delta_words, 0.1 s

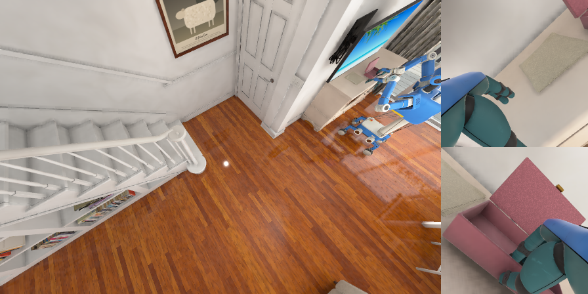R 2108 1536 1794, -16 96 24, -50 -28 82, 0, tips 16 33 124, 21 47 125, 4 48 123. L 1850 1460 1523, -5 100 8, 57 9 -82, 96, tips 15 12 123, 21 -106 124, 4 -106 125. Base. Camera 1930, -5 90 43, 100 5 0

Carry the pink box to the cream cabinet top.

R left 2 down 15 away 3 tipaway 0t504529488i497481490m500491494 L right 1 B500500500
